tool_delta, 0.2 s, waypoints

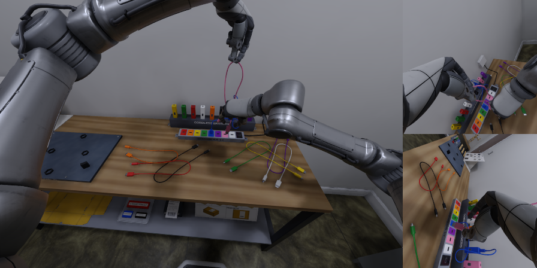R 113 359 456, 1 88 48, -94 -15 29, 18, tips 15 27 134, 16 74 135, 7 48 80, -11 44 71. L 106 136 476, 0 100 0, -62 0 -79, 0, tips 19 -45 124, 19 -58 125, 7 -48 70, -11 -46 62. Base. Head 4 42. Camera 556, 0 68 74, 100 0 0

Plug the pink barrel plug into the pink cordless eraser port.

R497499528500500498501t500500500i500501500m500499500r500500500 L500499500499501500500t501492496i501507496m500500500r500501501 B500500500 E500500
